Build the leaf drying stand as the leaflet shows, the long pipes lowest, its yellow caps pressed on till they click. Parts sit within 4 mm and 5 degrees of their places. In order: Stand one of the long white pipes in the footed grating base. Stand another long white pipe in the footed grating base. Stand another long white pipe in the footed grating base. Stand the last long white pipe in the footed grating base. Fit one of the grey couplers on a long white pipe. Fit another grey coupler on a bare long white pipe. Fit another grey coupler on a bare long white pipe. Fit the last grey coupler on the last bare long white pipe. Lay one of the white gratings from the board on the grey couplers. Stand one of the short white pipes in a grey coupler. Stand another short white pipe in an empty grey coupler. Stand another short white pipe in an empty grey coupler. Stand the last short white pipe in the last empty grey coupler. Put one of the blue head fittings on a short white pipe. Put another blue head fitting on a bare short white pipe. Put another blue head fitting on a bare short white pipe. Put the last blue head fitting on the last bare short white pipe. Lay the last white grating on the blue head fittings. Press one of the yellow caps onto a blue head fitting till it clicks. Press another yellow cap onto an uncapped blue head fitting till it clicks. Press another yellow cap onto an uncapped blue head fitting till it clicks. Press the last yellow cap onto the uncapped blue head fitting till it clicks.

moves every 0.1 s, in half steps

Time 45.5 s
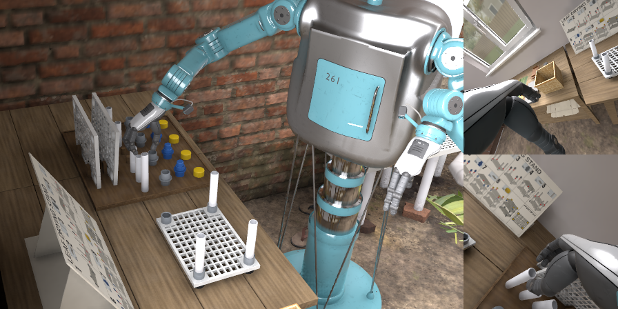C532 R456719606500600500410500456040t515519624i521574625m504574625e502668686 L610681511500600500559500581096t515512623i521394624m504394625e681678537

R501532498
R500552500t500505500i500496500m500495500
R500562500t500504500i500496500m500495500
R500554500t500504500m500495500
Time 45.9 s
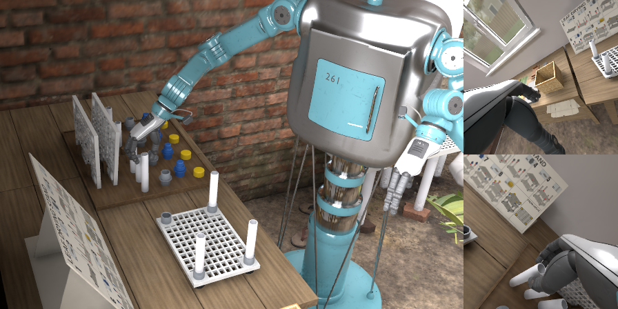C532 R456728606500600500410500456028t515525624i521569625m504568625e504672685 L610681511500600500559500581096t515512623i521394624m504394625e681678537

R503538499t500504500i500496500m500495500
R500520500t500505500i500496500m500495500
Rt500505500m500495500
R500500500t500504500i500496500m500495500
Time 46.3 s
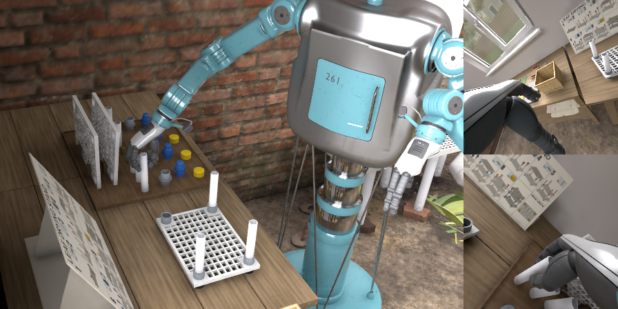C532 R456734606500600500410500456018t515530625i521564625m504562626e506675684 L610681511500600500559500581096t515512623i521394624m504394625e681678537

Rt499500500m500495500
Rt500501499i500501500m500499499
Rt500507498i500499499m500499499
Rt501511497i500497499m500499499
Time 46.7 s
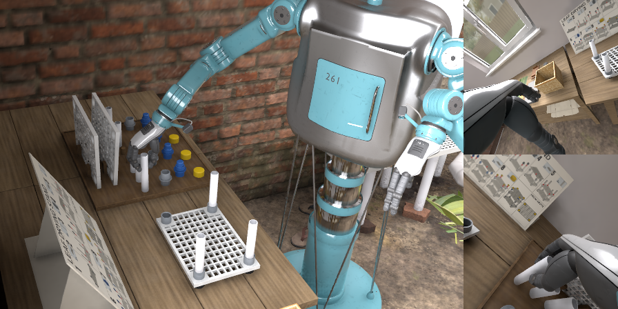C532 R456733606500600500410500456015t515531624i521564625m504559625e506675684 L610681511500600500559500581096t515512623i521394624m504394625e681678537

R500492500t501508498m500497499
R500480500i500495499
R501460498
R502438496500496500500t500506499
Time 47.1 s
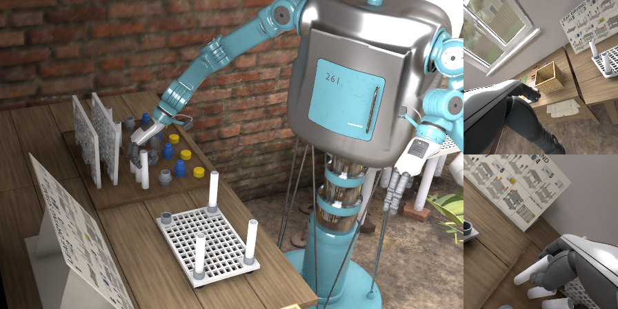C532 R456729606500600500410500456013t516533624i521564625m504559625e505673685 L610681511500600500559500581096t515512623i521394624m504394625e681678537

R509426480500490500500e473468499
R523430453500482500500
R536444424500474500500
R548458401500466500500
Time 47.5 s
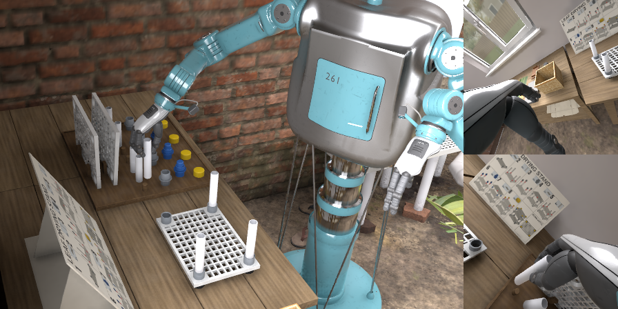C532 R460715596499600500416499445013t515532624i521563625m504559625e500669681 L610681511500600500559500581096t515512623i521394624m504394625e681678537

R554476389500462500500
R559498384500462500500
R553518395498466499500
R545534415497474501500
